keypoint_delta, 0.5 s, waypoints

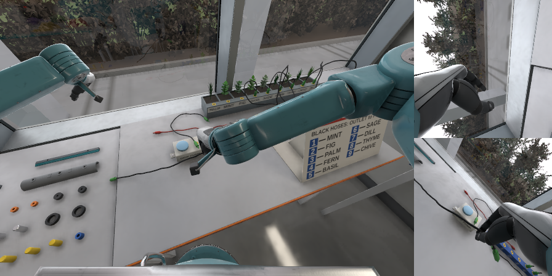R -5 401 276, -2 100 7, -38 -7 92, 0, tips 14 40 124, 17 49 125, 6 45 63. L -466 307 468, -71 71 0, 0 0 -100, 18, tips 15 -23 124, 15 -70 126, 7 -43 74. Base. Head 0 50. Camera 553, 0 77 64, 100 0 0

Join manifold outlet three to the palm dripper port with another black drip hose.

R578560532502500489504502490t502511497i502490496m500499501 L499500500500500495500500504t500501500i499500499m500500500 B500500500
